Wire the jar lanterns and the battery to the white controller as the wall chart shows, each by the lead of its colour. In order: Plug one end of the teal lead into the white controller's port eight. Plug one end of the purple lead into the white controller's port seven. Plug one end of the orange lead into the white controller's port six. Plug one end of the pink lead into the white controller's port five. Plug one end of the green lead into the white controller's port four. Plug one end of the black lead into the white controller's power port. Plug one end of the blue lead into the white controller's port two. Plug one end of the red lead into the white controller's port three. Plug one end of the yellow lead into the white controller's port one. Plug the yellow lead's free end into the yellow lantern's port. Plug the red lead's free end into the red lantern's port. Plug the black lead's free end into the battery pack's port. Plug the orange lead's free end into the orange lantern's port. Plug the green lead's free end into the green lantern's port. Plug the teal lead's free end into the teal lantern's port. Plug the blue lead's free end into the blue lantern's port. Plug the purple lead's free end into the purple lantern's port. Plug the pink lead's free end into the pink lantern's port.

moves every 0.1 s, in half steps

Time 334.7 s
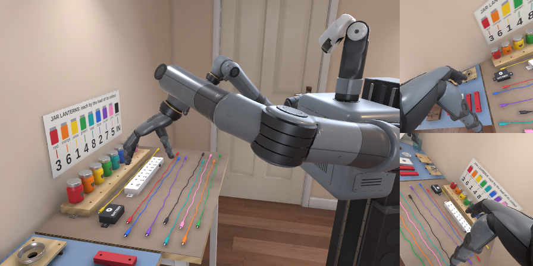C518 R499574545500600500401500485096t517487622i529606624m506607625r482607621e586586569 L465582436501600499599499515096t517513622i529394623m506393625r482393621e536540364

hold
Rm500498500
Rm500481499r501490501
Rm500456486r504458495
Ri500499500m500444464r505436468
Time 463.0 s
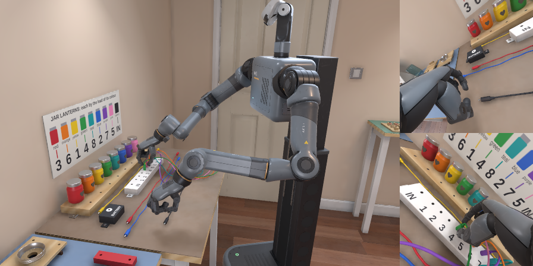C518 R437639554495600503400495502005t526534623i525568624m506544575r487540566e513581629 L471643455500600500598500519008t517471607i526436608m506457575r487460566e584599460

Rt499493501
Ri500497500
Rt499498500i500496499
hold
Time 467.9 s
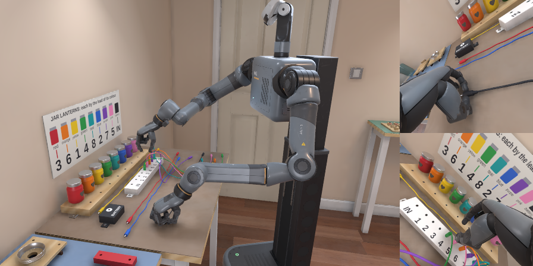C518 R437621554495600503400495502013t524525624i525566624m506544575r487540566e510576632 L471658460500600499599500517002t517467606i525440608m506455564r487458557e584602464

hold
Li500499500
Lt500501500i500499500
Lt500501500
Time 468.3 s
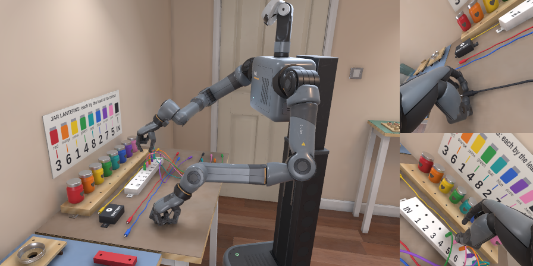C518 R437621554495600503400495502013t524525624i525566624m506544575r487540566e510576632 L471658460500600499599500517004t517468606i525439608m506455564r487458557e584602464

hold
L500492500
L500482500
L500468498m500501504r500501503
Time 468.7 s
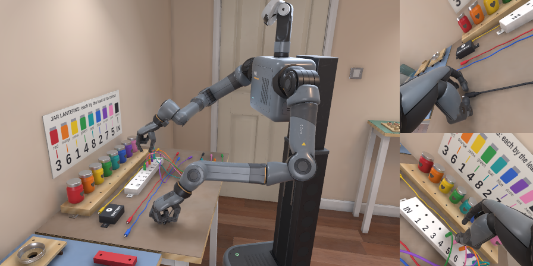C518 R437621554495600503400495502013t524525624i525566624m506544575r487540566e510576632 L471656460500600500599500517004t517468606i525439608m506455564r487458557e584602464

L502458498t500501501i500499501m500500506r500501505
L500454500m500500506r500501505
L500460502m500500506r500501506
L500476500m500500505
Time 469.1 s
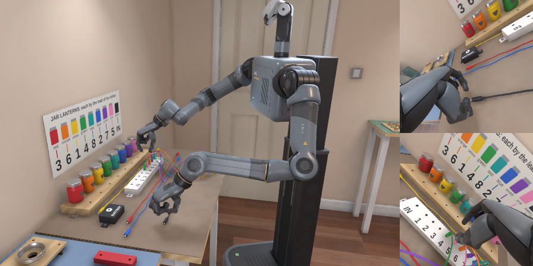C518 R437621554495600503400495502013t524525624i525566624m506544575r487540566e510576632 L471646460500600499599500517005t517469607i525438609m506456571r487460564e584601462

L500492500m500500504r500500503
L500498500m500500503r500500502
hold
L500498500
L499482494
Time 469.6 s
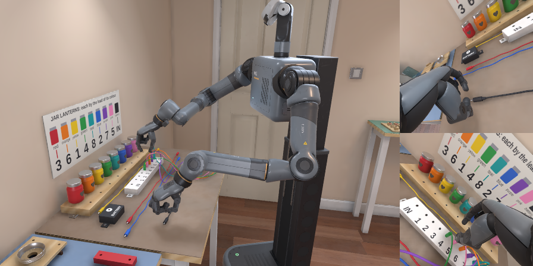C518 R437621554495600503400495502013t524525624i525566624m506544575r487540566e510576632 L471646460500600500599500517005t517469607i525438609m506456575r487460567e584600462

L498464486
L497470479502502500500
L495490479
L496506483
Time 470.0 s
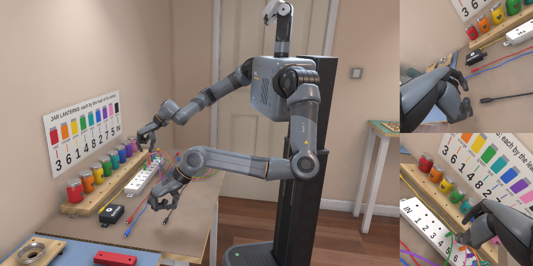C518 R437621554495600503400495502013t524525624i525566624m506544575r487540566e510576632 L470641456500600500599500516005t517469607i525438609m506456575r487460567e584599459

L499510492
L500508498
hold
L502502502
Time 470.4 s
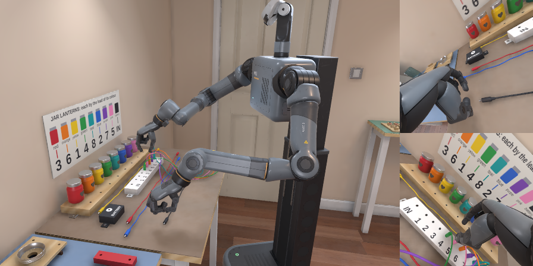C518 R437621554495600503400495502013t524525624i525566624m506544575r487540566e510576632 L470642455500600500599500516005t517469607i525438609m506456575r487460567e583599459

hold
L500500500
hold
L500500500
L501514508
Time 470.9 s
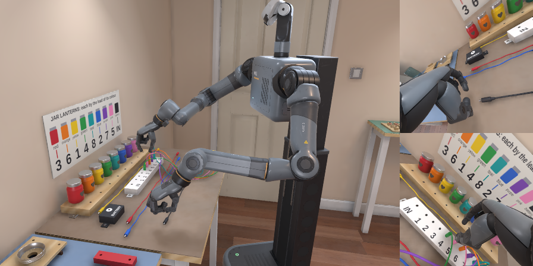C518 R437621554495600503400495502013t524525624i525566624m506544575r487540566e510576632 L470643455500600500599500516005t517469607i525438609m506456575r487460567e583599459

L504532517
L505542521
L503544521498502500500
L502538514
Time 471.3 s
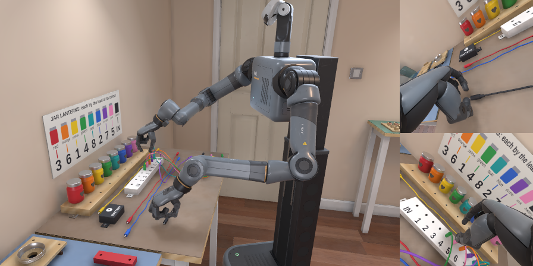C518 R437621554495600503400495502013t524525624i525566624m506544575r487540566e510576632 L471651460500600500599500515005t517469607i525438609m506456575r487460567e584601462

L501530508
L500522502
L500518500
L500512500
